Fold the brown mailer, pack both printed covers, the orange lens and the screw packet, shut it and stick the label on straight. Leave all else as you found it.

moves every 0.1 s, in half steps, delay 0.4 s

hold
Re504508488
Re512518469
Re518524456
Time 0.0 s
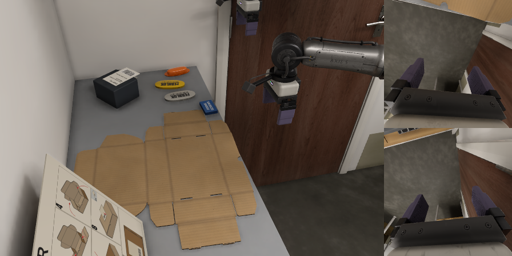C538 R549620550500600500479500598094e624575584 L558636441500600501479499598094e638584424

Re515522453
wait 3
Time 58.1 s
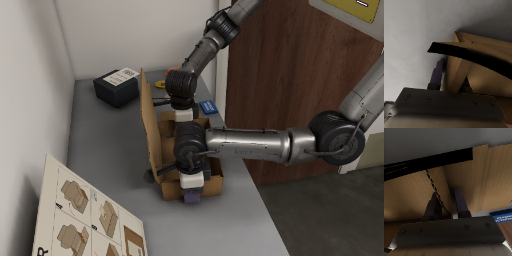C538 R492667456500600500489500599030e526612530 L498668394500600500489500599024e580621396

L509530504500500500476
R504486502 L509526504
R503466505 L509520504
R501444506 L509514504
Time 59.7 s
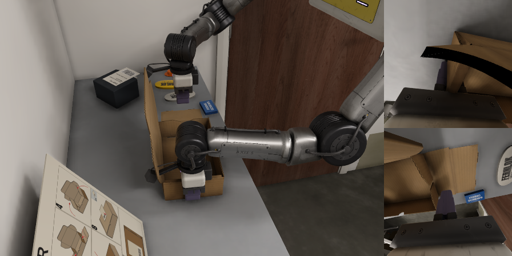C538 R492646469500600500489500599000e522606545 L499668394500600500488500599009e581621396

R499500498
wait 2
R500502500
R498502501
R498504504498498501500e507508503
R493510511496498500500e522522505
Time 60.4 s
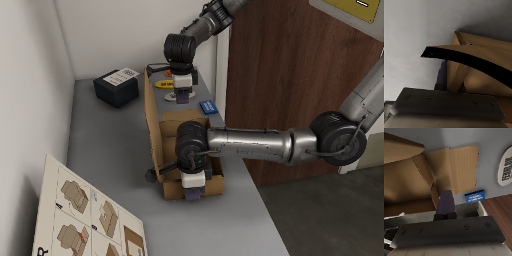C538 R492646469500600500489500599000e522606544 L499668394500600500488500599009e581621396

R490518522496498500500e536534506
R487526536497498502500e547542508
R486532549497498502500e557546512
R487538562498500501500e565546514
R493542572503502501500e565542514
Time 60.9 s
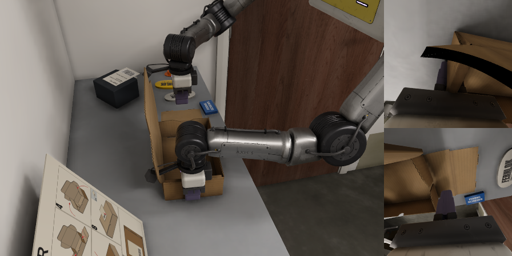C538 R491647470500600499488501599000e524609545 L499668394500600500488500599009e581622396

R499542574504502500500e561536514
R501536566506502499500e550528512
R503524547e535516507
R503512524e517508504
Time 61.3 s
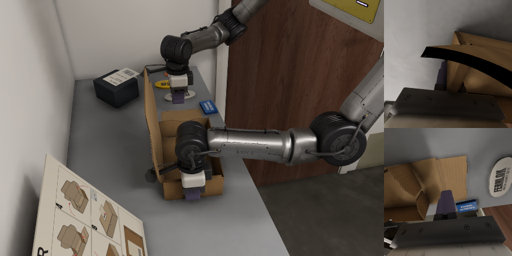C538 R488653480499600496487504599000e536618547 L499668394500600500488500599009e581621396

hold
hold
hold
hold
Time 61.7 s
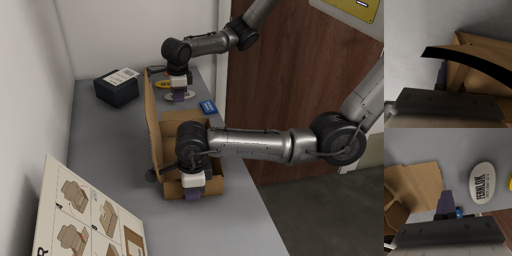C538 R488661494500600499488501599000e547624550 L499668394500600500488500599009e581621396

R503522501
R504542502
R506542501
R503530498
R503516493
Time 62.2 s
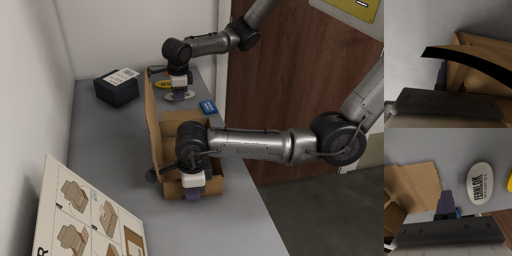C538 R488661495500600500488500599000e547624550 L499668394500600500488500599009e581622396

R504506491
R503502486
R503500486
R503486489
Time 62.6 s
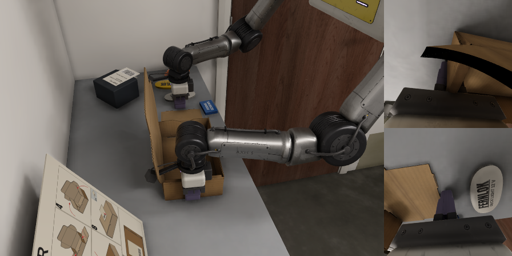C538 R488669495500600500488500599000e549625549 L499668394500600500488500599009e581621396

R504470491
R502462487
R502464485
R502466477
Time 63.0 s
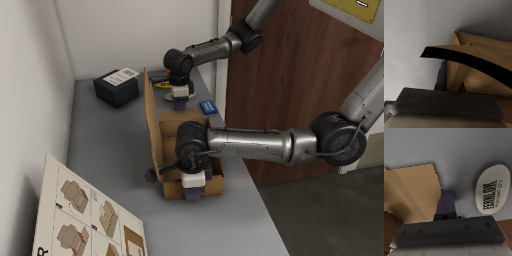C538 R489669493500600500488500599000e549626548 L499668394500600500488500599009e581621396

R504470472
R504474465
R506480461
R508490453
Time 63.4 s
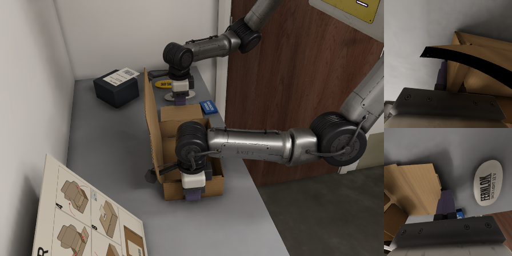C538 R489662491500600501488499599000e548625547 L499668394500600500488500599009e581621395

R509500445
R508508448
R507512458
R504516476
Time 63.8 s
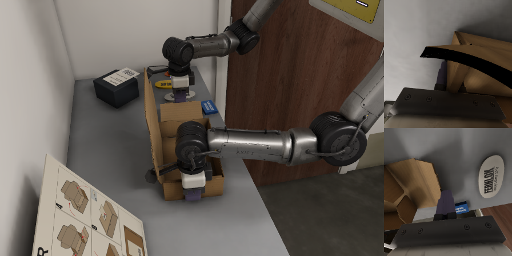C538 R489656486500600501489499599000e545625543 L499668394500600500488500599009e581621395

R502522496
R501526509
R501530513
R500532514
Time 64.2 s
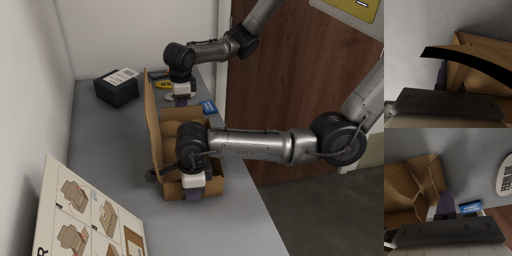C538 R491657475500600500488500599000e544626535 L499668394500600500488500599009e581622396

R499526510
R502506503
R502482499
R500470493
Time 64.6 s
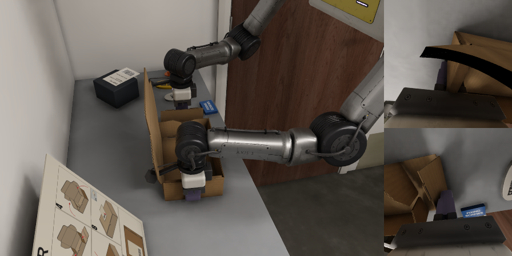C538 R491662475500600500488500599000e546626535 L499668394500600500488500599009e581622395

R502466487500500500510
R503464479500500500506
R504462472500500500526
R503460470
